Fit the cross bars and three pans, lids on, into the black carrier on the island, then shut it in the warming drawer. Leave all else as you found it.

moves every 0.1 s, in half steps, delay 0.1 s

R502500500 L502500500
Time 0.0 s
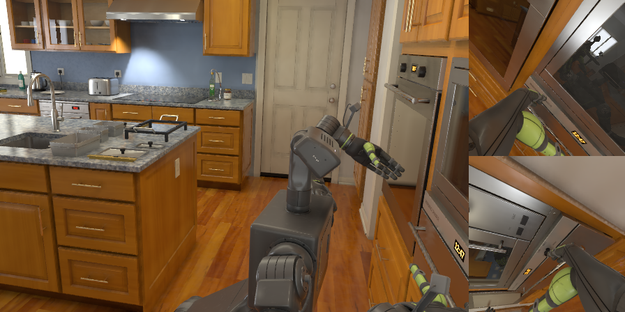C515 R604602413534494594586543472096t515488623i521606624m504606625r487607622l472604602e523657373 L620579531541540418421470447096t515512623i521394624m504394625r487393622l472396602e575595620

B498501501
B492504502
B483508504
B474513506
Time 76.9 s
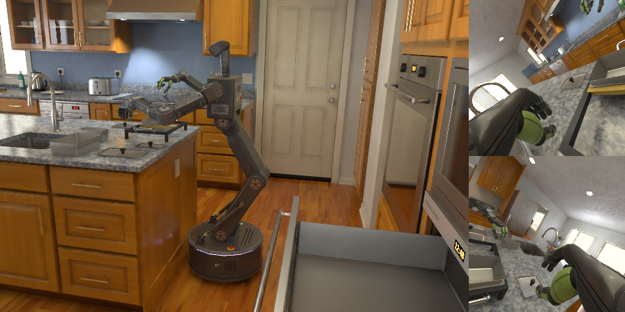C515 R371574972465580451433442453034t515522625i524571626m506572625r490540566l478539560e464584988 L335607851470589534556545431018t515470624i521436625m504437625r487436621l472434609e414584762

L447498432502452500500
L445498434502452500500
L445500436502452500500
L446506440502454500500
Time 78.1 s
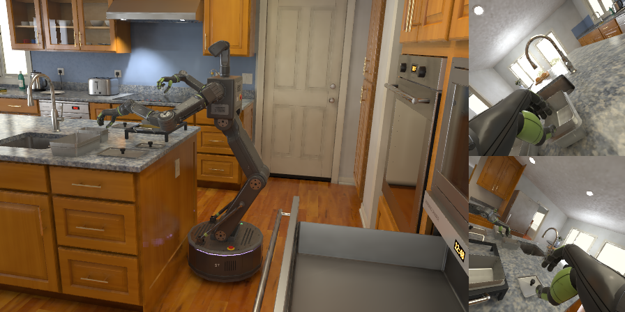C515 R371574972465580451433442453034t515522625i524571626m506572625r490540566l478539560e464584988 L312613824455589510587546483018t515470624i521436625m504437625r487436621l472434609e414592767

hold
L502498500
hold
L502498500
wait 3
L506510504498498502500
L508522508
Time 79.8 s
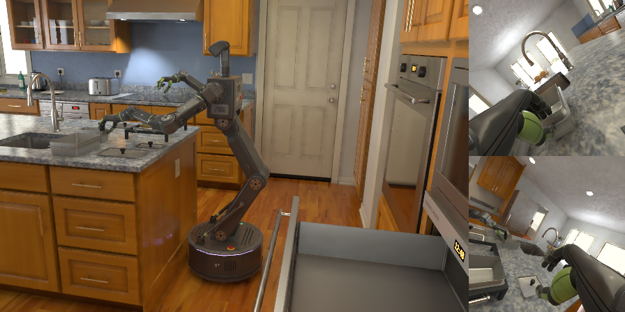C515 R371574972465580451433442453034t515522625i524571626m506572625r490540566l478539560e464584988 L312622826454588508587547483018t515470624i521436625m504437625r487436621l472434609e416597769

hold
Lt500495500i500504500m500505500r500505500l500505500
hold
Lt500495500i500504500m500506500r500505500l500505500
Lt500495500i500505500m500506500r500505500l500505500
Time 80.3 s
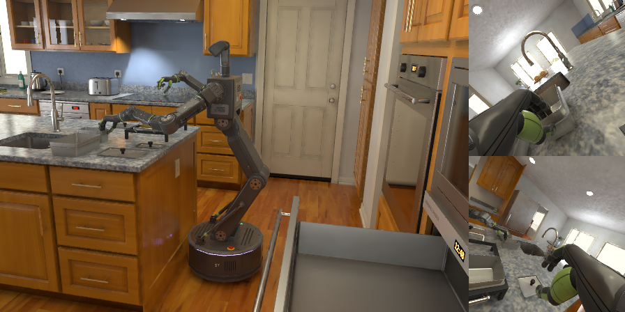C515 R371574972465580451433442453034t515522625i524571626m506572625r490540566l478539560e464584988 L312622826454588508587547483012t515467624i521439625m504440626r487439622l472437609e416597769

Lt500495500m500506500r501500500l500505500
Lt500495500i500505500m500501499l500505500
Li500505500l501505500
Lt501485494i500508497m501507497r500502499l501505500
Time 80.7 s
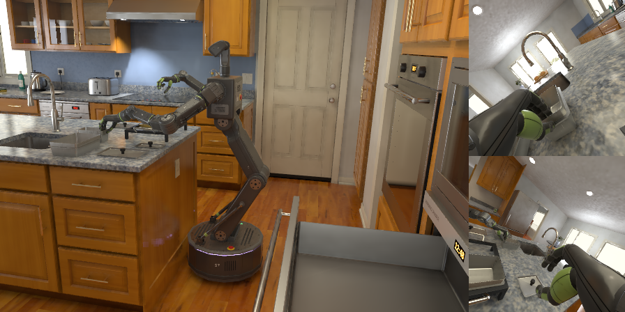C515 R371574972465580451433442453034t515522625i524571626m506572625r490540566l478539560e464584988 L312622826454588508587547483004t515463625i521443626m504443627r488440622l472443609e416597769

Lt503471486i499516493m501513495r500504499
Lt506460476i499523488m501516493r500506498l500502500
hold
L500500498t507460476i499522489m501516492l500501500
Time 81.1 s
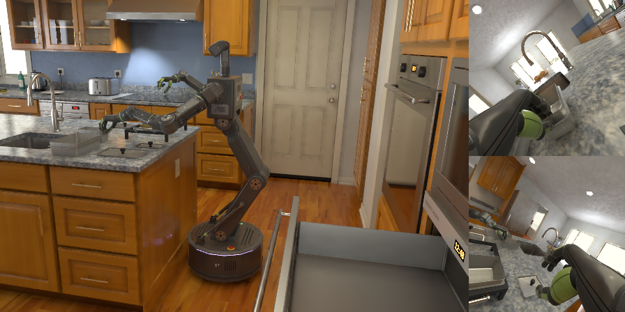C515 R371574972465580451433442453034t515522625i524571626m506572625r490540566l478539560e464584988 L313622826454589508587546483001t515461624i520445625m504444626r488441622l473448609e416597769

Lt506465479i500522489r501504499
L504502498i500523488l500502500
L504504498
hold
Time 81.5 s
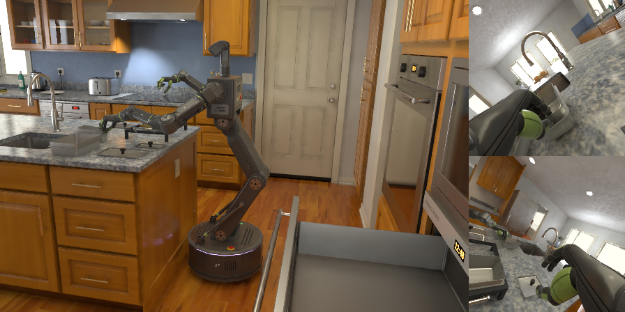C515 R371574972465580451433442453034t515522625i524571626m506572625r490540566l478539560e464584988 L312622826454588508587547483000t515457623i521445625m503446626r488444621l473448609e416597769

hold
hold
L502496498
L504482498
L504462500502502500500
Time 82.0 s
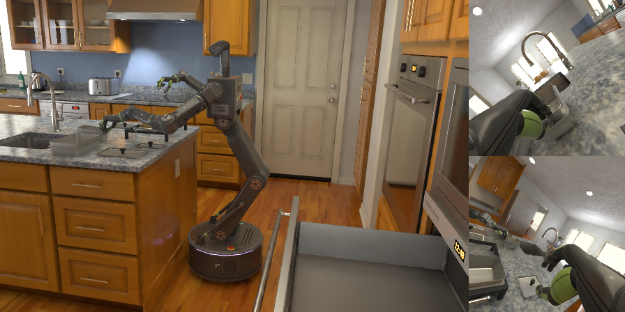C515 R371574972465580451433442453034t515522625i524571626m506572625r490540566l478539560e464584988 L312622826454588508587547483000t516457623i521445625m503446626r488444621l473449609e416597769

L506442500502508500500
L522436507502518502500t504466480i498524488r500503499
L539438518504528502500
L555448528506534502500t504467481i498526487
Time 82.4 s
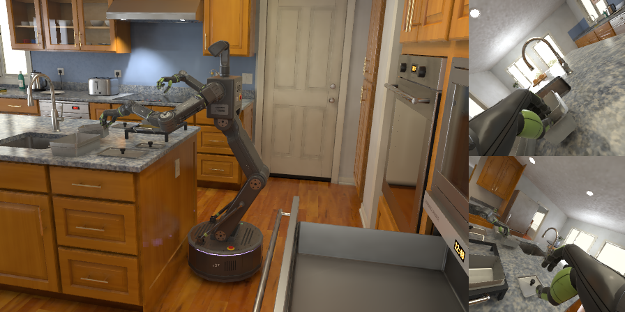C515 R370574972465580451433442453034t515522625i524571626m506572625r490540566l478539560e464584988 L314612826455588512586547477000t516456623i521444625m503446626r488445621l473450609e415592766

L561456533506536502500e516464461
L565464537504538502500
L564468539504538502500
L566472541506536502500
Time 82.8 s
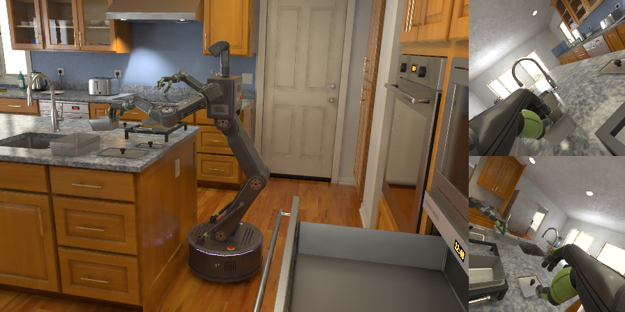C515 R371574972465580451433442453034t515522625i524571626m506572625r490540566l478539560e464585988 L326603834459588526576548457000t517456623i521443626m503446626r488446621l473450609e418585758

L566474541506536502500t503468481
L568478541504538502500
L568478543504538504500
L566480543504536502500
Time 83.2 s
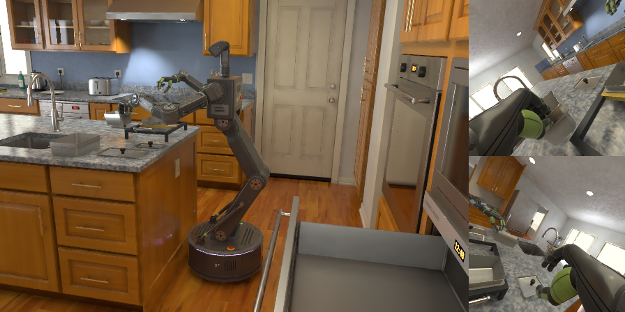C515 R371574972465580451433442453034t515522625i524571626m506572625r490540566l478539560e464585988 L341598844467586539562551440000t517456623i521443626m503447626r488446621l473450609e421581754

L566482545504536502500
L568484545502538502500
L568486545502538502500
L568486547504538502500t502468482i498527486m502514492
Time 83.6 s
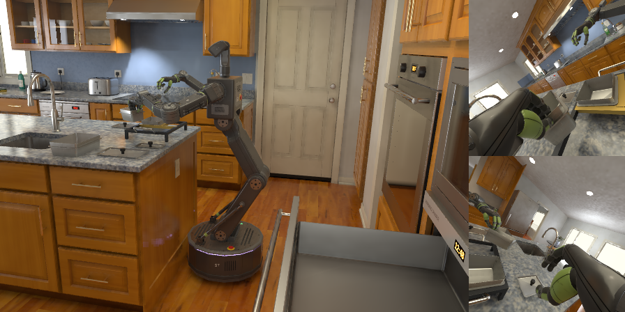C515 R371574972465580451433442453034t515522625i524571626m506572625r490540566l478539560e464585988 L355595853478585548542552426000t517456623i521443626m503447626r488446621l473450609e421580754

L566486547504536502500
L566488547502536502500e481510523
L566490547502536504500
L568492549502538504500
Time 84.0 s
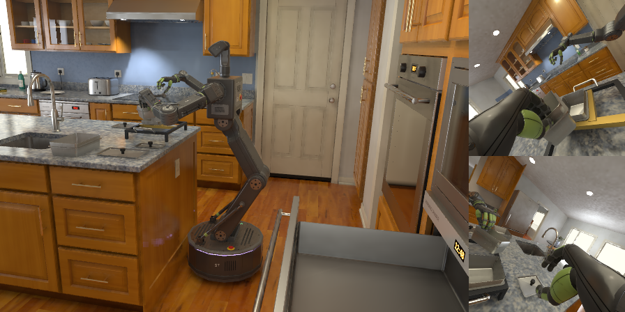C515 R371574972465580451433442453034t515522625i524571626m506572625r490540566l478539560e464584988 L370592864491584553520554418000t517456623i521443626m503447626r488446621l473450609e418583758

L568494549502538502500
L566494549500536502500
L566496549500536502500
L562506547502534502500t501468482
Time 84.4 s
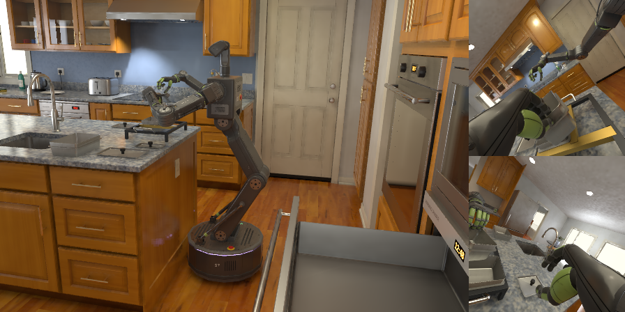C515 R371574972465580451433442453034t515522625i524571626m506572625r490540566l478539560e464584988 L385591875504584554495554416000t517456623i521443626m503447626r488446621l473450609e413586766

L552520540502532502500
L535526527502522502500e487514531
L518522511502510502500e497512514
L504514498e502510504
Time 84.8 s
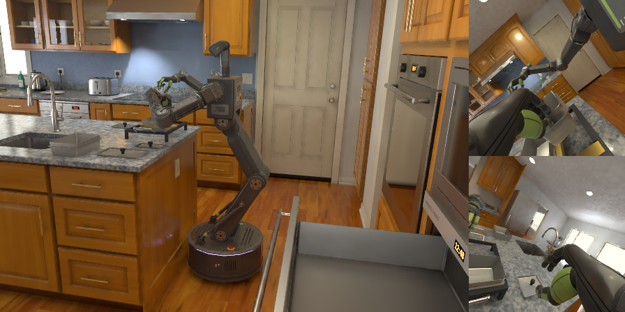C515 R371574972465580451433442453034t515522625i524571626m506572625r490540566l478539560e464585988 L397595884515584552476554419000t516456623i521444626m503447626r488446621l473450609e408590775

hold
hold
hold
L502498498t500469482i498528485m502515492
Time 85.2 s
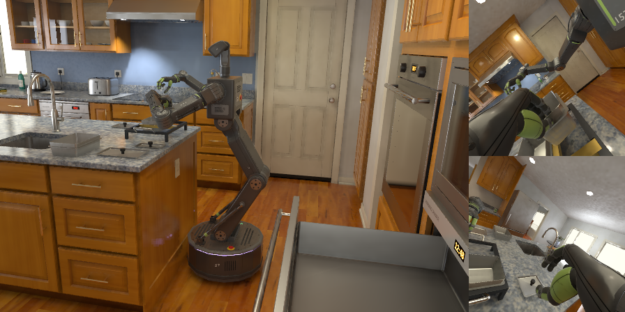C515 R371574972465580451433442453034t515522625i524571626m506572625r490540566l478539560e464585988 L397598884515584552475554420000t516456623i521444626m503447626r488446621l473450609e409591775

hold
hold
Lm498513492
hold
